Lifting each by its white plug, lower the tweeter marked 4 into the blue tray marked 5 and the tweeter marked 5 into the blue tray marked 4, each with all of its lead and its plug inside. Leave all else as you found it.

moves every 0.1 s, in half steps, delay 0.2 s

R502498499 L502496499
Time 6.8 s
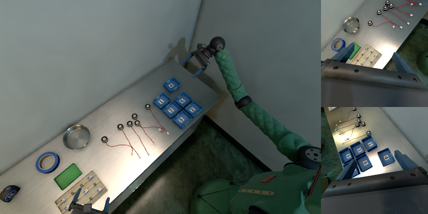C560 R555708438433568470456497590110e667764418 L445709263493567574590536475110e503755146

hold
L503496503499500502500
L503496505501502504500
L502494507500502506500
L501494511500504508500
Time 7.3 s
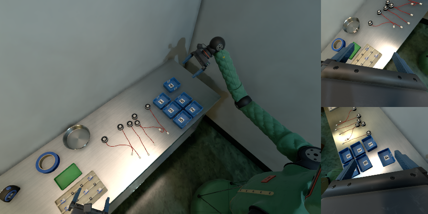C560 R555708438433568470456497590110e667764418 L445709264493567574589538475110e503755146

L500494515499504510500
L497492518500506513500e490490507
L498490520500506515500e488490511
L497490524499508516500e487486509
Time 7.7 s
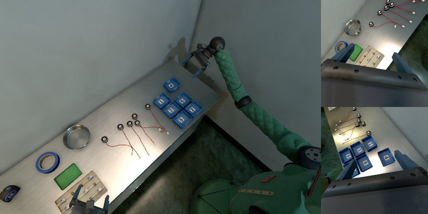C560 R555708438433568470456497590110e667764418 L444709267490567574586543472110e502754146

L498492527499508518500e488482507
L496490528500508521500e488484507
L495488530500510523500e487482509
L497488532499512525500e484478512
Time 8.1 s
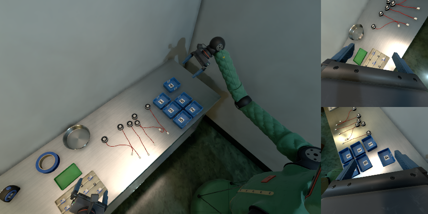C560 R555708438433568470456497590110e667764418 L443707272486566574578553467110e500752148

L496486534498512529500e485476510
L496486536497512530500e485476508
L495486538497514532500e485476508
L497486539496516534500e485474510
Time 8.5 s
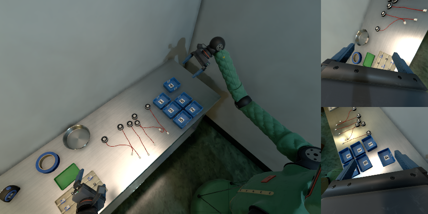C560 R555708438433568470456497590110e667764418 L441705280480564574562567460110e497748150

L497484539496516536500e485472508
L497482539497516539500e485470510
L497482539496516543500e485468510
L497482539493518544500e485466510
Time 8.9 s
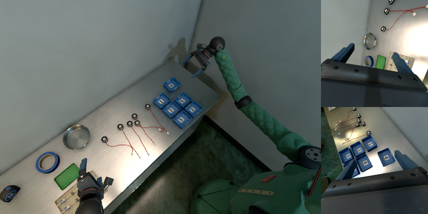C560 R555708438433568470456497590110e668763418 L440703289472560575537579451110e494743152

L499480537493518544500e487466509
L500480535493518546500e488464507
L500480535490518549500e488466507
L500480535489520551500e488466507
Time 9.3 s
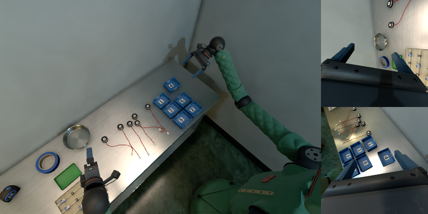C560 R555708438433568470456497590110e667763418 L438699298464553577503583444110e491737153

L502478534489520553500e490466505
L504480528488520555500e493470504
L505478526485520558500e493470504
L505482524485520558500e494474505
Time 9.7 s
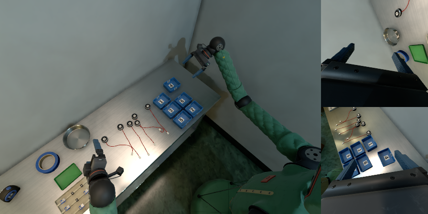C560 R555708438433568470456497590110e667764418 L438696306456544578464571439110e489729153

L506482523484520560500e494478505
L507484519482520559500e494484505
L508484517482520561500e496490505
L509484513482520561500e499482504
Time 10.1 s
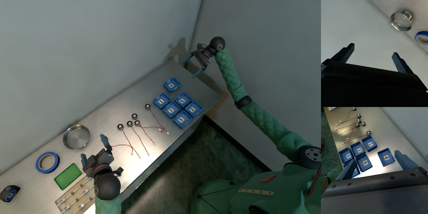C560 R555708438433568470456497590110e667764418 L438693311451533580429538441110e489719151

L512488510482518559500e499482498
L512486508482516559500e498490499
L510480509484516562500e498496501
L512478510487514559500e498496501
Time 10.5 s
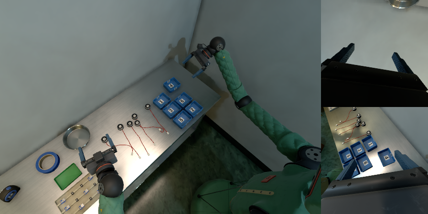C560 R555708438433568470456497590110e668764418 L440691314450522584414495450110e490712149

L514480508492512556500e497500503
L519474508495512553500e495504503
L520476510494512548500e494508507
Re494500500 L521474513494512548500e493506510
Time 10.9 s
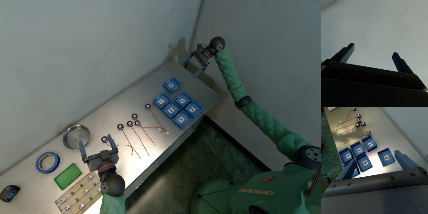C560 R555708438433568470456497590110e668763418 L442687316452508587421453461110e491708147

L525476514497510547500e493506510
L533470514497512553500e491508510
L535476515496514549500e491506510
L534486512495514546500e491506510
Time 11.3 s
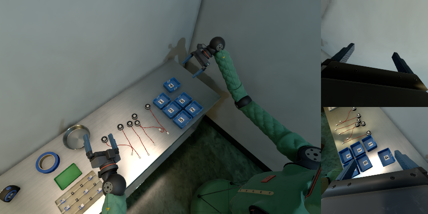C560 R555708438433568470456497590110e668763418 L447681320460493591443423470110e492708147

Re494502498 L536488511495512546500e493502510
L538494511495512544500e493504510
L544494513494514550500e492504512
L544500513490514547500e492504512
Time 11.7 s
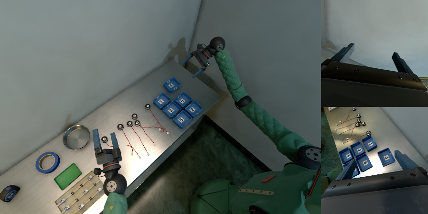C560 R555708438433568470456497590110e667764418 L454680322473486595470407477110e491707147

L543506511491514545500e493504510
Re496500501 L541510508491514545500e493502510
L540516507489512543500e493502510
L544518507488514549500
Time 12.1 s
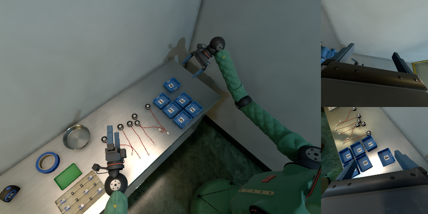C560 R555708438433568470456497590110e668763418 L462681325486485598498401484110e491707147

L546522507487516550500
L538526505486514546500
L532530503488512540500
L531530501489512538500
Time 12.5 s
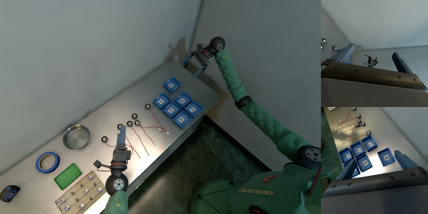C560 R555708438433568470456497590110e668763418 L470686326499490600529405491110e491707147

L529532500487512538500
L527534500487512538500
Re494500500 L523536499487510536500e493494510
L520536497485510535500
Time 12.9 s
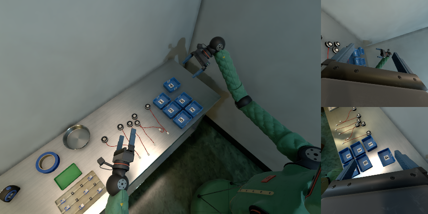C560 R555708438433568470456497590110e668763418 L475694326509501600555417496110e491707147

L518542495484512541500
L519550493480514546500
L513544491485510537500
L509538492487508530500
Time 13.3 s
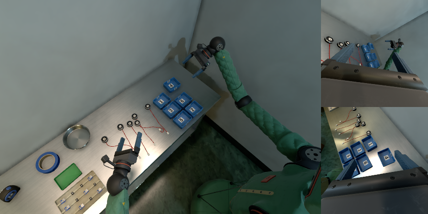C560 R555708438433568470456497590110e668763418 L479703326515514598575434498110e491706147

L507536492485508529500
L505532491486508527500e493492510
Re496498499 L503532490488508528500e493490508
L501532490488508526500
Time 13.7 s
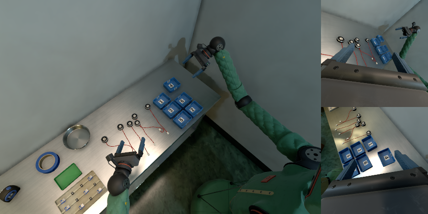C560 R555708438433568470456497590110e668763418 L480712324516528595588453499110e491706147

L499534489486508527500
L497528491487506523500
L497526489489504522500
L497524489490504520500
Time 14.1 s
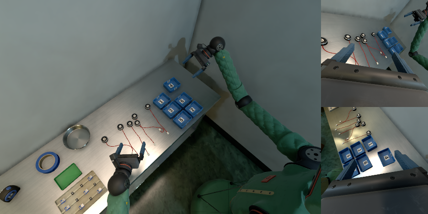C560 R555708438433568470456497590110e668763418 L479719322515539591595470497110e491706147

L497520491491504518500
L495518490491504516500
L495516490491504516500
L494516492492504514500
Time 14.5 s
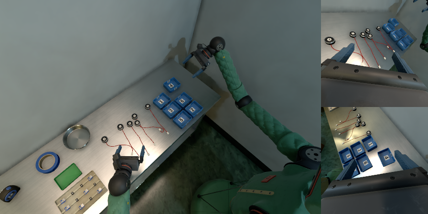C560 R555708438433568470456497590110e668763418 L478725320512548587599484495110e492706147

L496514493492504512500
L498510493493502510500
L498508493495502509500
L497506495496502507500
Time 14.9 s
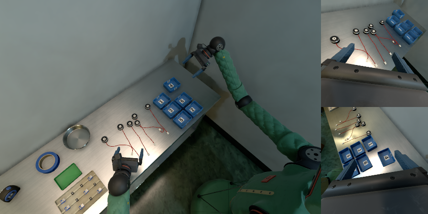C560 R555708438433568470456497590110e668763418 L476729318509554584600494493110e492706147

Re494500500 L497504495496500507500e493490510
L499502496496500505500
L501500496
L501498498499500504500
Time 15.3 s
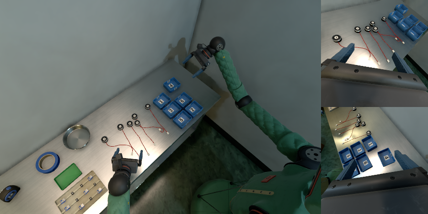C560 R555708438433568470456497590110e668763418 L475731317507556582600498492110e492706147

hold
L502498499
hold
hold
hold
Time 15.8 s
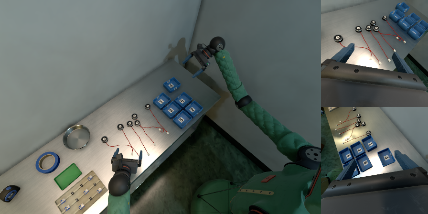C560 R555708438433568470456497590110e668763418 L475731316506557582600500492110e492706147

hold
L504494499
L506494500
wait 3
R508488509499500502500e508486509 L503504503500500500460
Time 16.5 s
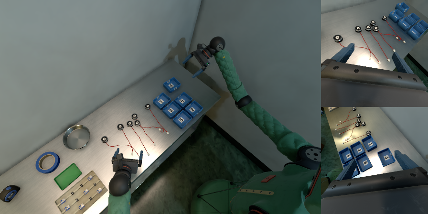C560 R555708438433568470456497590110e668763418 L475731316506557582600500492110e492706147

R513476519499500502493e523470519 L503516505500502500460
R523460536497500503500e524458524 L505528506500502500460
R530446548496500505486e533444529 L504534507500500500460
R534434560496500507500e529436529 L503538509499500502460
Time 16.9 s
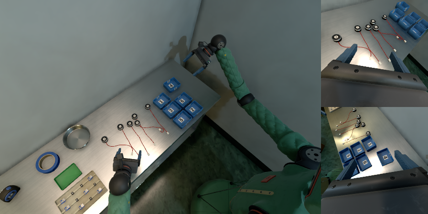C560 R556705441433567469456497590110e671760420 L475734317507557582600500492084e491705147

R538426568493500508494 L504538507499500502466
R538428568493500508500 L502538507
R537428565496502507500 L502538507
R538430563496502507500 L504538507
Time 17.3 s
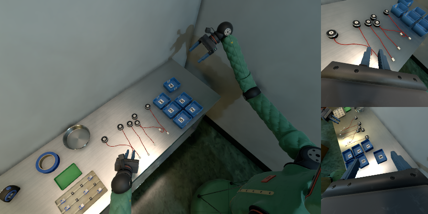C560 R564689456429562466456499590090e677745427 L475744319507557582600500492021e490705149

R532440553496500505500e500446513 L504534507
R526456539497500503500e515450513 L504530507
R503500503500500500500 L504486499
hold
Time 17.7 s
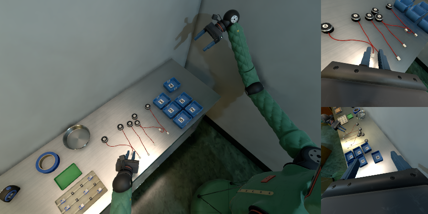C560 R568680463427559465456499590090e677738429 L475752320507557582600500492021e489705151

hold
hold
R504498501
R504498499 L504496499
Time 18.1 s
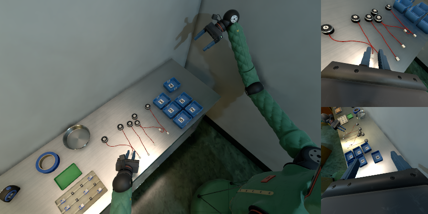C560 R568680464427559464456499590090e677738429 L475750320507557582600500492021e489705151

Re473508494
Re467514490
Re467512490
R501498498
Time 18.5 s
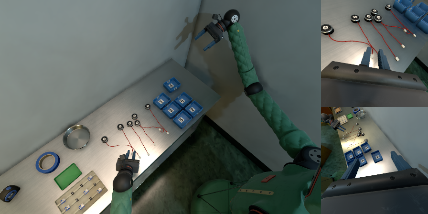C560 R569680464427559465456499590090e676739428 L476749321507557582600500492021e489705151

L502498501
L504496501
hold
L502496499
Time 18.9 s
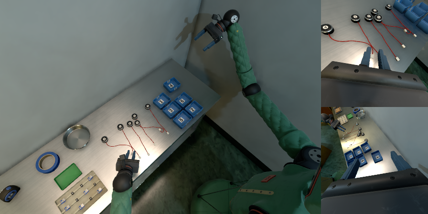C560 R569680464427559465456499590090e673740427 L476750321507557582600500492021e489705151

R502498499 L502502501
L502506501
L502508501
L504508499
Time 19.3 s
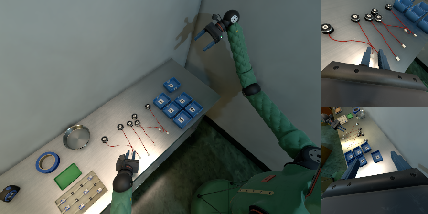C560 R568681464427559465456499590090e673740427 L475751321507557582600500492021e489705151

L504508499
L502508501
L502508501
L504508501
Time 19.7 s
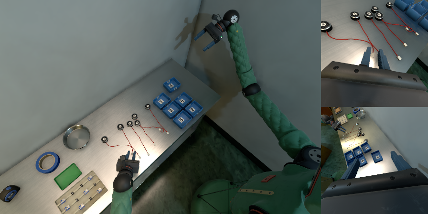C560 R569681464427559465456499590090e673740427 L476753321507557582600500492021e489705151

L504508501
L502506501
L502506501
L502506501
